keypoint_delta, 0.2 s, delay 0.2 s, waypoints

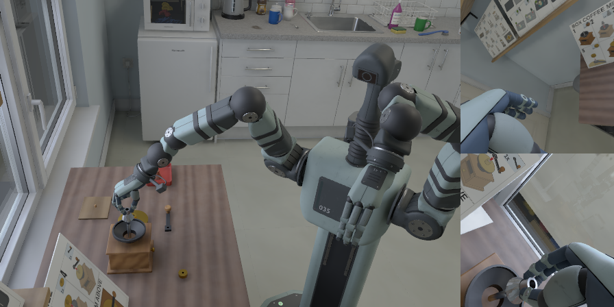R -247 825 947, -1 100 -1, -98 -2 -22, 8, tips 12 28 104, 20 48 106, 5 50 105, -8 36 47. L 263 518 592, 0 100 0, 57 0 82, 81, tips 13 10 103, 18 -89 104, 3 -89 105, -11 -90 102. Base. Camera 1023, 4 54 84, 100 -7 0

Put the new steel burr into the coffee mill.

R500511499493499500508500504t503516494i498491496m500492496r500499501 L501500499499500501499500501 B500500500
